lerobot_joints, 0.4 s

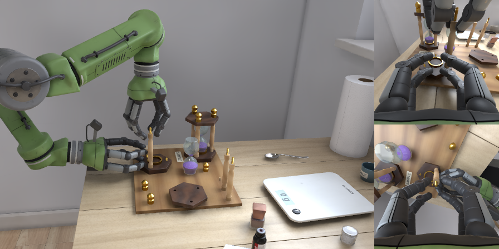R joints -36 1 56 50 128 137 -38, 457 77 126, 0 0 -100, -92 -38 0, 20, tips 18 -18 147, 18 18 147, -18 17 146, -18 -18 146. L joints -51 -41 38 68 67 66 6, 437 85 49, 98 11 -16, 11 -99 1, 13, tips 18 15 146, 18 -15 146, -18 -15 147, -18 15 147. Torso joints 712. Base. Camera 414 -733 506, 16 90 -41, 99 -16 4
{"right_j1.pos": -36.1, "right_j2.pos": 1.5, "right_j3.pos": 55.7, "right_j4.pos": 50.3, "right_j5.pos": 127.9, "right_j6.pos": 137.3, "right_j7.pos": -38.4, "right_grip.pos": 16, "right_thumb_x.pos": 18.0, "right_thumb_y.pos": -17.8, "right_thumb_z.pos": 146.6, "right_index_x.pos": 18.4, "right_index_y.pos": 17.9, "right_index_z.pos": 146.5, "right_middle_x.pos": -18.4, "right_middle_y.pos": 17.4, "right_middle_z.pos": 146.3, "right_ring_x.pos": -18.4, "right_ring_y.pos": -17.9, "right_ring_z.pos": 146.4, "left_j1.pos": -51.3, "left_j2.pos": -41.2, "left_j3.pos": 38.5, "left_j4.pos": 67.7, "left_j5.pos": 66.7, "left_j6.pos": 66.4, "left_j7.pos": 6.1, "left_grip.pos": 11, "left_thumb_x.pos": 18.4, "left_thumb_y.pos": 14.7, "left_thumb_z.pos": 146.2, "left_index_x.pos": 18.4, "left_index_y.pos": -14.8, "left_index_z.pos": 146.4, "left_middle_x.pos": -18.4, "left_middle_y.pos": -14.8, "left_middle_z.pos": 147.2, "left_ring_x.pos": -18.4, "left_ring_y.pos": 14.9, "left_ring_z.pos": 147.1, "t1.pos": 712.2, "forward.pos": 0.0, "left.pos": 0.0, "turn_left.pos": 0.0}

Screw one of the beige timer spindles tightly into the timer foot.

{"right_j1.pos": -35.5, "right_j2.pos": -4.8, "right_j3.pos": 65.9, "right_j4.pos": 44.3, "right_j5.pos": 130.5, "right_j6.pos": 134.0, "right_j7.pos": -87.1, "right_grip.pos": 16, "right_thumb_x.pos": 18.0, "right_thumb_y.pos": -17.7, "right_thumb_z.pos": 146.6, "right_index_x.pos": 18.4, "right_index_y.pos": 17.6, "right_index_z.pos": 146.6, "right_middle_x.pos": -18.4, "right_middle_y.pos": 17.7, "right_middle_z.pos": 146.4, "right_ring_x.pos": -18.4, "right_ring_y.pos": -18.0, "right_ring_z.pos": 146.3, "left_j1.pos": -50.9, "left_j2.pos": -41.1, "left_j3.pos": 38.0, "left_j4.pos": 67.2, "left_j5.pos": 67.4, "left_j6.pos": 65.7, "left_j7.pos": 6.6, "left_grip.pos": 11, "left_thumb_x.pos": 18.4, "left_thumb_y.pos": 14.7, "left_thumb_z.pos": 146.1, "left_index_x.pos": 18.4, "left_index_y.pos": -15.4, "left_index_z.pos": 147.1, "left_middle_x.pos": -18.4, "left_middle_y.pos": -17.8, "left_middle_z.pos": 147.2, "left_ring_x.pos": -18.4, "left_ring_y.pos": 15.8, "left_ring_z.pos": 146.1, "t1.pos": 711.5, "forward.pos": 0.0, "left.pos": 0.0, "turn_left.pos": 0.0}
